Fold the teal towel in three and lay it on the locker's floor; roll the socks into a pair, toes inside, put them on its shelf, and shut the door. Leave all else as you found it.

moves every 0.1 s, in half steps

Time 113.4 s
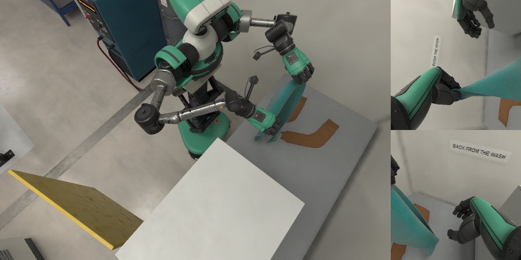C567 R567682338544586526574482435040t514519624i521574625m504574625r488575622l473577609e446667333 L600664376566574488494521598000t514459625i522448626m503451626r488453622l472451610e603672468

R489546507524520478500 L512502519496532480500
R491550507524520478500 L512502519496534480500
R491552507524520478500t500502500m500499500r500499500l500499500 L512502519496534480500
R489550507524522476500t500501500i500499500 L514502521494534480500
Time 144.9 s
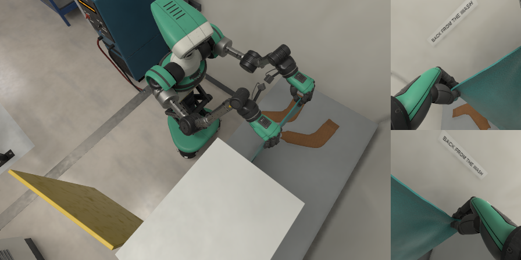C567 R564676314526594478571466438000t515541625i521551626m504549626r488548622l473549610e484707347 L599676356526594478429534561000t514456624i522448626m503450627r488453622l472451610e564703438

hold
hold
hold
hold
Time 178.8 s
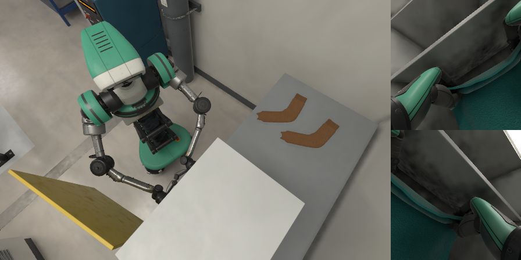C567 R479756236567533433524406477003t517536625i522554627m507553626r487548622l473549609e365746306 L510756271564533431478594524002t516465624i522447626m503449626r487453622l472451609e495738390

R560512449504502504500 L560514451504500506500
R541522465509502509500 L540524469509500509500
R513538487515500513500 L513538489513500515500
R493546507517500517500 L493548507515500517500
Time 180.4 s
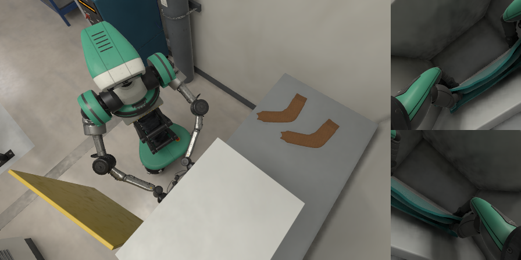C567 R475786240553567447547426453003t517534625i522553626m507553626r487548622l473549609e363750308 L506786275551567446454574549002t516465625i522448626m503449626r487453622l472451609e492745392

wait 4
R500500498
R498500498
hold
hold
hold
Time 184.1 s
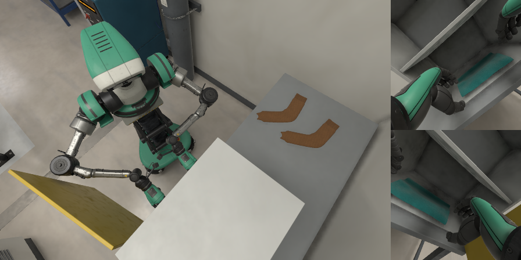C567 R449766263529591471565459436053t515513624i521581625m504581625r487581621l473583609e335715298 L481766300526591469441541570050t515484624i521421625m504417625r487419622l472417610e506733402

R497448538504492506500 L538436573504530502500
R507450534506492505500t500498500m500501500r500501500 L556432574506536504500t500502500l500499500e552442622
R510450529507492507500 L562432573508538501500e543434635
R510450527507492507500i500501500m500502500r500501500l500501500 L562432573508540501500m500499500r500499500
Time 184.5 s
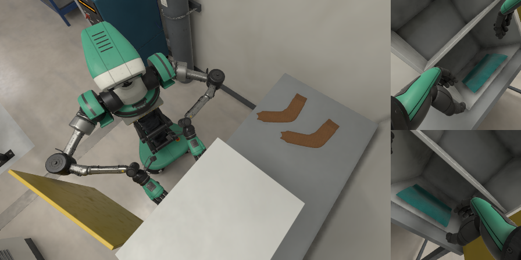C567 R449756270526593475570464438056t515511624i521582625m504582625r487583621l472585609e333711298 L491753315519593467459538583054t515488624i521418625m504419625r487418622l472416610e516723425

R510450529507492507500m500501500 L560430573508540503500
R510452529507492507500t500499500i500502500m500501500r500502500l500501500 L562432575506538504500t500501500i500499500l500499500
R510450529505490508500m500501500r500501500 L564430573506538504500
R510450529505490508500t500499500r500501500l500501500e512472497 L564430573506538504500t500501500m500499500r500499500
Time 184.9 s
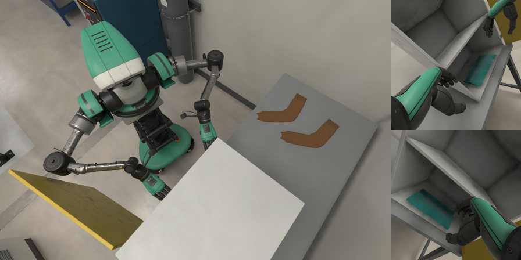C567 R451745277522596481576471442058t515510624i521584625m504584625r487584621l472586609e335706298 L504738332508595469485532594056t515489624i521418625m504418625r487417622l472415610e516713450

R510450529507492507500t500499500m500501500r500501500e516466499 L564428571506538504500
R510452527507492507500 L564430571506538504500
R510448527506492505500 L562428569504536504500
R508460525506494505500 L555440566504534504500
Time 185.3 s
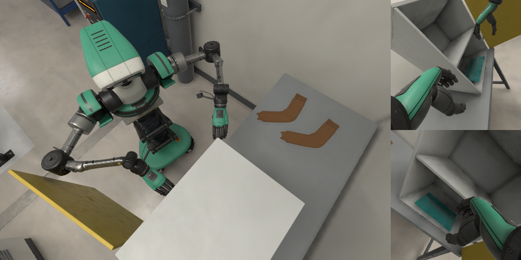C567 R452737282519597486580476445059t515510624i521584625m504584625r487585621l472587609e338700298 L514727345499596472506528596057t515489624i521418625m504417625r487417622l472415610e512707463

R508466519504494504500 L544450549504528502500
R505478512502496504500 L531466532504520502500
R502488506 L515482515502510502500
hold
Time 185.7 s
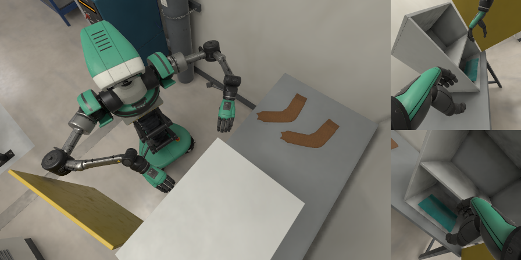C567 R454732285517598488582480447059t515510624i521584625m504584625r487585621l472587609e340698297 L521719352494596474520526594057t515489624i521418625m504417625r487417622l472415610e512707464

hold
hold
R504510498498500498500t500505500i500495500m500495500r500495500l500494500
R508524495496502494500t500508500i500492500m500492500r500492500l500491500
R514542495493506491500t500502500i500499500m499500500r500494500l500495500
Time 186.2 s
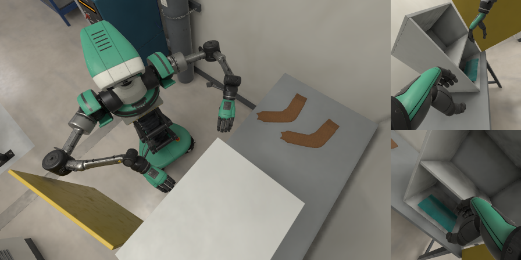C567 R455734285518597487582477447051t515514624i521580625m504580625r487580621l473581609e340699297 L521719352494597474520526594057t515489624i521418625m504417625r487417622l472415610e512707464

R517556493491508487500t501511499i500495500m500498500r500495500l500496500
R521568492491508485500t500501500i500497500m500497500r500498500l500497500
R523574490489510485500t500505500i500491500m500490500r500493500l500492500e518536495
R525576490489510485500t500508500i500488500m500488500r500489500l500489500e520538494
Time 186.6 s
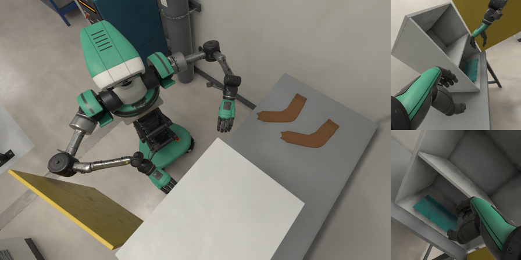C567 R458744283526595481576468444042t515519624i521576626m504577625r487576621l473577609e342706296 L521719352494597474520526594057t515489624i521418625m504417625r487417622l472415610e512707463

R527574488489510485500t500511500i500487500m500488500r500488500l500488500e526548496
R531572483489510485500t500510500i500494500m500495500r500495500l500495500e530550498
R538568477489508487500t500509500i500494500m500495500r500495500l500495500e540548499
R551564464491506491500t500503500i500495500m500495500r500495500l500496500e554542500
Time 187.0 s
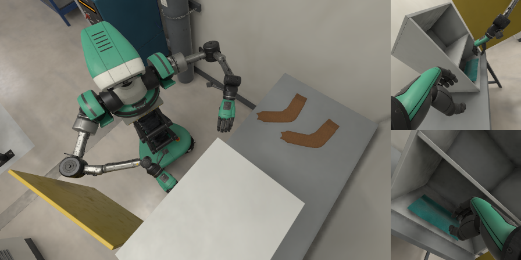C567 R466761279534589470568455442018t515531624i521563626m504565625r487564622l472565609e348715296 L520719352494597474520526594057t515489624i521418625m504417625r487417622l472415610e512707463

R564558453495506492500t500503500m500495500l500496500e566538503
R574552444496506494500t500505499i499496499m500499500r500497500e575534506
R577548440t501517494i499491496m500496498e581530510
R577540436498504500500t500501500i500499500m500499500e587524515
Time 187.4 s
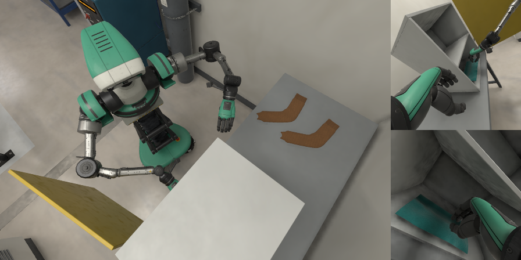C567 R478771270536587467564451441008t515536624i521557625m504561625r487560622l472561609e363722297 L521719352494597474520526594057t515489624i521418625m504417625r487417622l472415610e512707463

R579530433500504500500t501507498i500496499m500497499e592516521
R577522434t501506498i500496499m500497499e595510529
R571520438502502502500t499495502i500504501m500500501
R554510451
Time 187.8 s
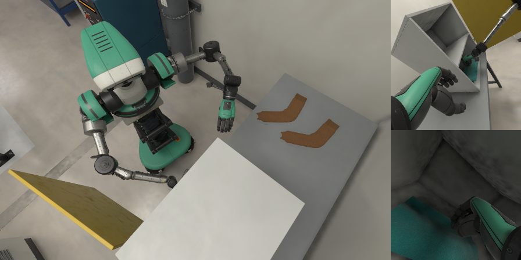C567 R496779255535588468564453439000t516542622i521554624m504557624r487559622l472561609e382725302 L521719352494597474520526594057t515489624i521418625m504417625r487417622l472415610e512707463

R536504469i500504501m500502501
R517500483
hold
hold
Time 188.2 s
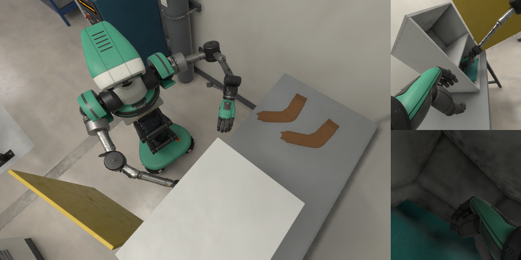C567 R500780251534588468564453439008t515536625i521558625m504559625r487559622l472561609e390725306 L521719352494597474520526594057t515489624i521418625m504417625r487417622l472415610e512707463

hold
hold
L500502500
R500496500e497502492 L500510500e502512498
Re493506487 L500518500e504524496
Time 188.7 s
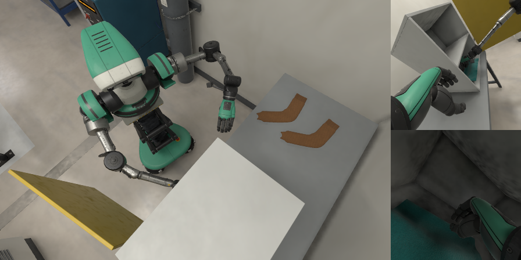C567 R500779251534588468564453439008t515536625i521558625m504559625r487559622l472561609e390725305 L521720352494596474520526594057t515489624i521418625m504417625r487417622l472415610e512708463

Re491510483 L500524500e504534496
R500496498e490512481 L502526498e504536496
Re490516479 L500532498e504538496
Re488520475 L500536500e504544496
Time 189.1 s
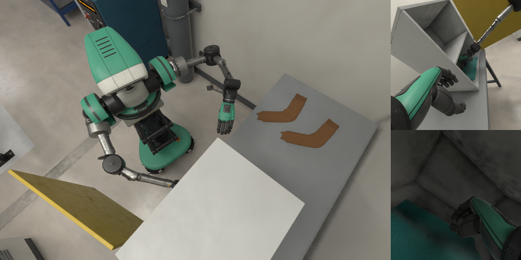C567 R500779250534588467563453439008t515536625i521558625m504559625r487559622l472561609e388728302 L521726352494597475520526594057t515489624i521418625m504417625r487417622l472415610e513715463

Re488520475 L500538500e506546498
R500496500e490522475 L500542500e504546498
Re490522477 L500542500e504544500
Re492524477 L500544500e504544500
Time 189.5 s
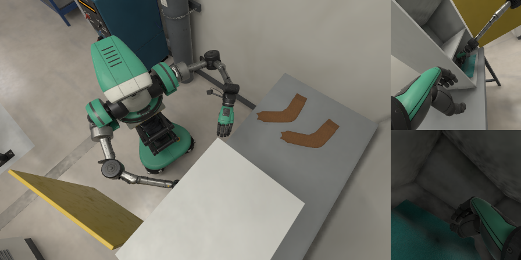C567 R500779251534588467564453439008t515536625i521558625m504559625r487559622l472561609e385733297 L521735352494597475520526594057t515489624i521418625m504417625r487417622l472415610e513724463

Re492526477 L498544500e504544500
R500498500e492528477 L500544500e504542500
Re494528476 L500540502e504542500
R500500500e494528476 L500536502e504544498
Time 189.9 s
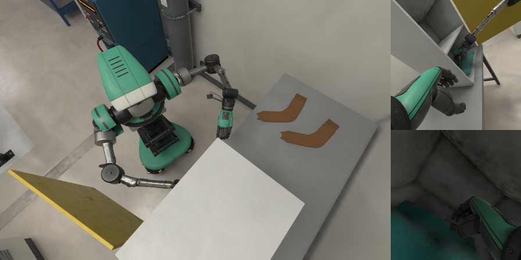C567 R500779251534588467563453439008t515536625i521558625m504559625r487559622l472561609e383738292 L521744352494596474520526594057t515489624i521418625m504417625r487417622l472415610e514733463

Re496528478 L498534502e504540498
Re497526484 L498528500e502532498
R500498500e499520488 L498520500e500520500
Re499514492 L498514502e500512502
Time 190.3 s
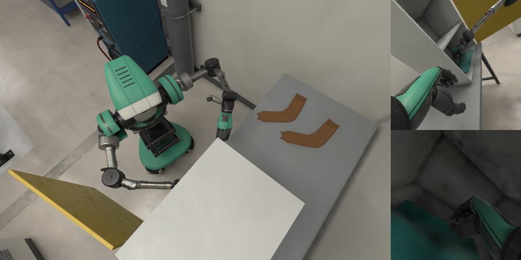C567 R501779251534588467564453439008t515536625i521558625m504559625r487559622l472561609e383744288 L521750352494597474520526594057t515489624i521418625m504417625r487417622l472415610e514740463

L498512504e498508502
R500502500 Le498502502
hold
hold
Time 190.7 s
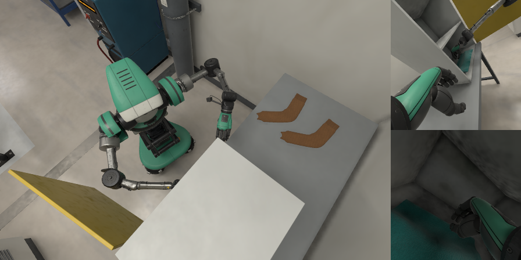C567 R500779250534588467563453439008t515536625i521558625m504559625r487559622l472561609e382745287 L521751352494596474520526594057t515489624i521418625m504417625r487417622l472415610e514740463

hold
L500500500
hold
R504504498502500502500
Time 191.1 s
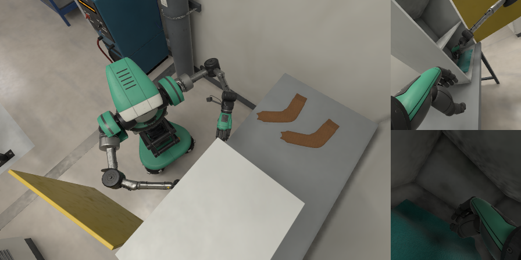C567 R500779250534588467564453439008t515536625i521558625m504559625r487559622l472561609e382745287 L521751352494597474520526594057t515489624i521418625m504417625r487417622l472415610e514741463

R508508495
R515516489504502504500
R521524482504502506500
R521530482504500506500
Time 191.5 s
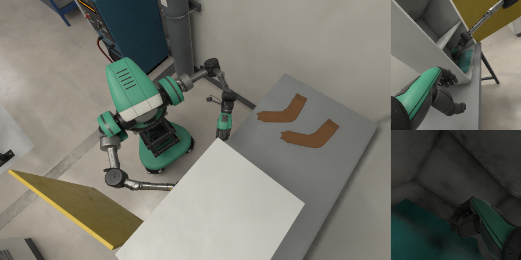C567 R503782248532590470564456437008t515536625i521558625m504559625r487559622l472561609e387746289 L521751352494597474520526594057t515489624i521418625m504417625r487417622l472415610e514741463

R515534487504500506500
R509532491
R506524496502500502500 L498500500
R502514496
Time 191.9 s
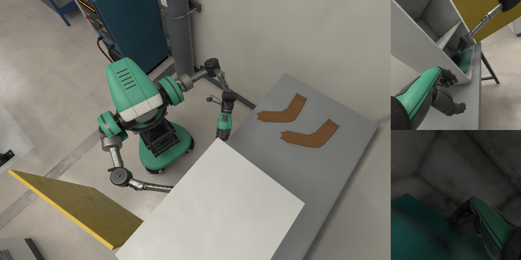C567 R505788246529591472566459436008t515536625i521558625m504559625r487559622l472561609e391748290 L521751352494597474520526594057t515489624i521418625m504417625r487417622l472415610e514741463

hold
hold
hold
R500502500
Rt501499500
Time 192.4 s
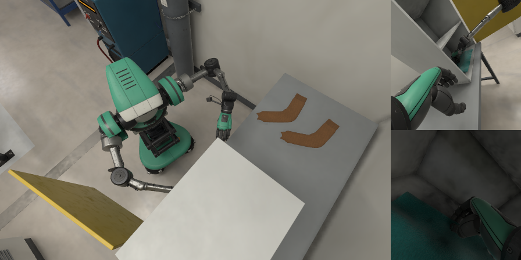C567 R506790246529592472566460436008t515536625i521558625m504559625r487559622l472561609e391749290 L521751352494597474520526594057t515489624i521418625m504417625r487417622l472415610e514741463

R500502500
R500502500
R506504496
R515504489
R521504482
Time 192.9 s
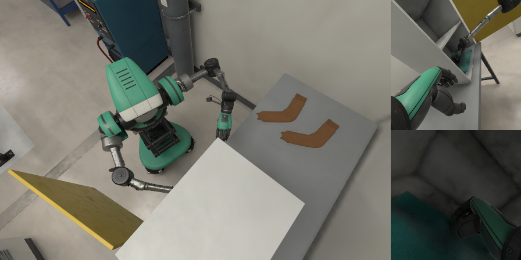C567 R507790245529592472566460436008t515535624i521558625m504559625r487559622l472561609e393749291 L520751352494597474520526594057t515489624i521418625m504417625r487417622l472415610e514741463

R521500482498500498500
R519496482
R519496484
R519496482
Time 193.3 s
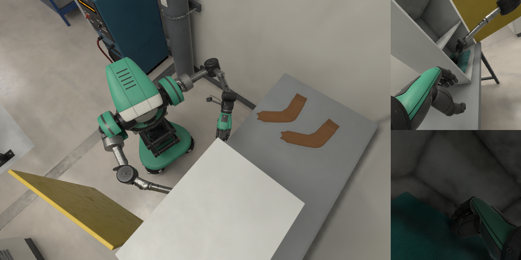C567 R511790242529591472566459437008t515535624i521558625m504559625r487559622l472561609e399749294 L520751352494597475520526594057t515489624i521418625m504417625r487417622l472415610e514741463

R519496482498500498500
R519496482t499500500
R521500482
R515500487
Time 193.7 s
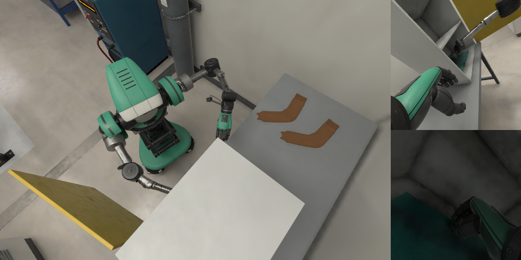C567 R514789238530591471565458437009t515535624i521558625m504559625r487559622l472561609e405750298 L521751352494597475520526594057t515489624i521418625m504417625r487417622l472415610e514741463

hold
hold
hold
hold
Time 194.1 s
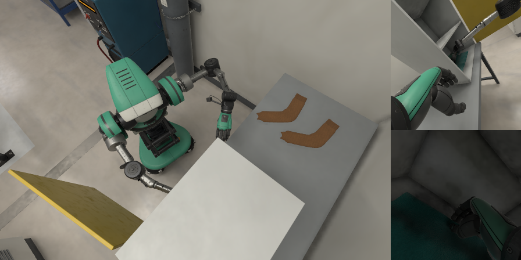C567 R516789237530591471565458437009t515535624i521558625m504559625r487559622l472561609e407750299 L520751352494597474520526594057t515489624i521418625m504417625r487417622l472415610e514741463

hold
Rt501500500
R500498500
R498492500498500498500
R496484502496500496500t500497500i500503500m500503500r500503500l500503500
R489472509494500495500t500495500i500504500m500504500r500504500l500504500
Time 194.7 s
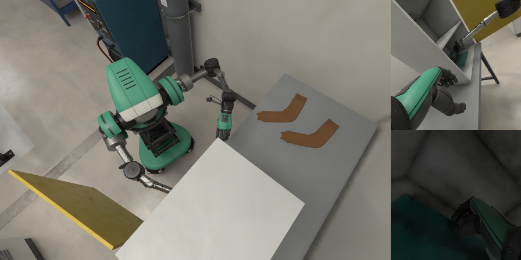C567 R516788237531590470565456437010t515534624i521559625m504559625r487560622l472562609e405750298 L521751352494597475520526594057t515489624i521418625m504417625r487417622l472415610e514741463

R479462518493498493500t500497500i500503500m500503500r500503500l500503500
R465458533493494491500t500495500i500506500m500505500r500505500l500505500
R450462548493490491500t500498500i500503500m500503500r500503500l500503500
R439468565494488495500t500493500i500507500m500507500r500507500l500507500e402490460
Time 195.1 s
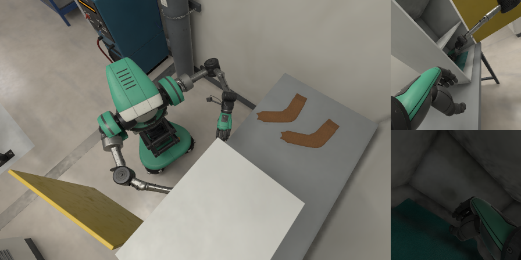C567 R509780243538586466564449442021t515529624i521565625m504565625r487565622l472567609e391748291 L521751352494596474520526594057t515489624i521418625m504417625r487417622l472415610e514741463

R436476575498486498500t500497500i500502500m500502500r500502500l500502500e409488469
R438482581500488500500t500493500i500507500m500507500r500507500l500507500e418490479
R438484583502488502500t500498500i500502500m500502500r500502500l500502500e429490486
R439486585504488504500t500493500i500507500m500507500r500507500l500507500e433490489
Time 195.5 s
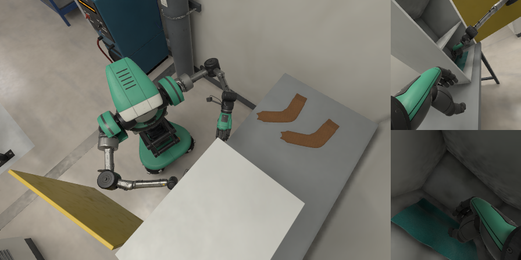C567 R497775259542585467567447449033t515523624i521571625m504571625r487571622l472574609e374746286 L521751352494597474520526594057t515489624i521418625m504417625r487417622l472415610e514740463

R438486583504488506500t500498500i500502500m500502500r500502500l500502500e439486493
R443486585507490509500t500493500i500507500m500507500r500507500l500507500e450484496
R447480587509492513500t500498500i500502500m500502500r500502500l500502500e462476499
R451476588511494517500t500493500i500506500m500506500r500507500l500506500e476468502
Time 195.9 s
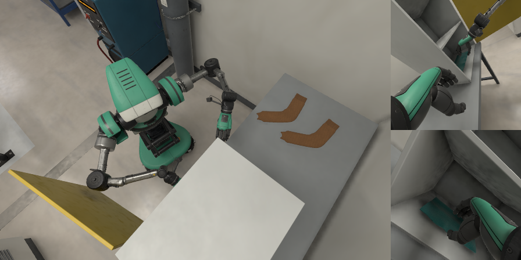C567 R485772276540588473573452451044t515518624i521577625m504577625r487577622l472579609e363743285 L521751352494597475520526594057t515489624i521418625m504417625r487417622l472415610e514741463

R455474588514494521500t500498500i500502500m500501500r500502500l500501500e488464503
R461472583514494521500t500493500i500507500m500507500r500506500l500505500e500464504
R466476575514496521500t500494500r500505500l500504500e502470502
R474482556509496517500l500504500e504476502
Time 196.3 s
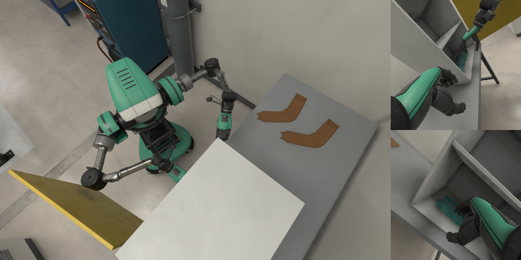C567 R476767293529594482580466450056t515511625i521583625m504583625r487583622l472585609e362737285 L520752352494597475520526594057t515489624i521418625m504417625r487417622l472415610e514741463

R483488537507498511500l500502500
R491494519
Rl500501500
hold
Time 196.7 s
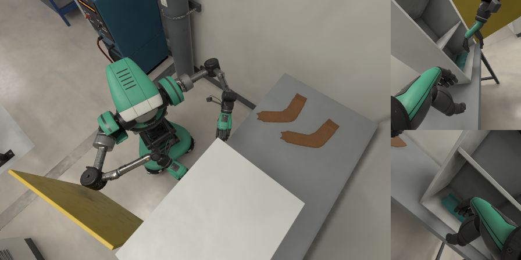C567 R474766298524596485582471450060t515509624i521584625m504584625r487585622l472587609e362735286 L521751352494597475520526594057t515489624i521418625m504417625r487417622l472415610e514741463

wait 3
R500500502
hold
R500500502
hold
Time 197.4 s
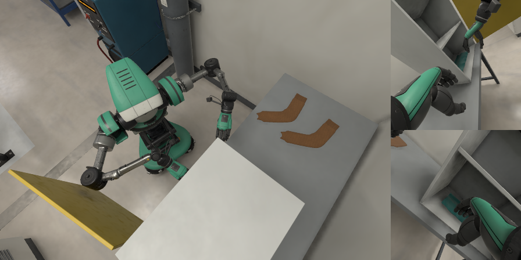C567 R474766298524596485582472450060t515509624i521584625m504584625r487585622l472587609e362735286 L521751352494597475520526594057t515489624i521418625m504417625r487417622l472415610e514741463

hold
hold
R498490502e502512500 L498492502e498492502
R498474502e506528502 L498474502498500498500e498480502
R498454504498498500500e511530507 L496454504e498468500
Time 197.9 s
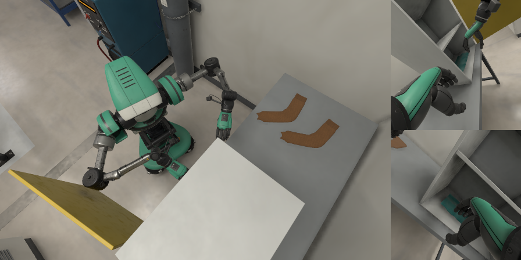C567 R474762298524596485582472450060t515509624i521584625m504584625r487585622l472587609e363737286 L520748352495596474520527594057t515489624i521418625m504417625r487417622l472415610e513739464

R498444504e513526515 L496442504e504472494
R498442502e514516519 L498444502e507478487
R500454498e510506521 L500456500e505480486
R502462498e508504523 L502460498e503482486
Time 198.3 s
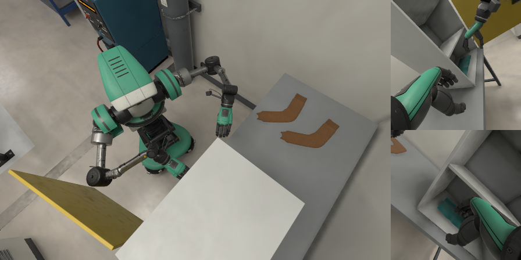C567 R474751299524596485582472451060t515509624i521584625m504584625r487585622l472587609e366740289 L520737353495596474520527594057t515489624i521418625m504417625r487417622l472415610e514734462

R502468500e508506525 L502466496e501484486
R502480500e508516527 L502478496502500500500e501490486
R502496498e510528521 L502494498e501504488
R502506498e509526511
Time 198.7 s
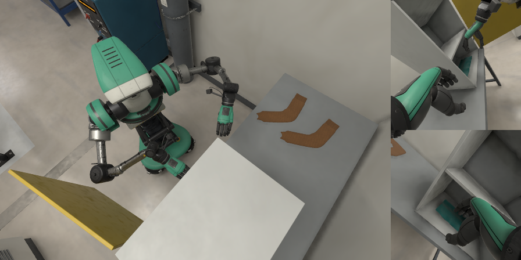C567 R474748299524596485582472451060t515509624i521584625m504584625r487585622l472587609e367743294 L520734353495597474520526594057t515489624i521418625m504417625r487416622l472415610e514732459

hold
R500496500500500500500 L500496498500500500500
hold
L498498502 B500501500
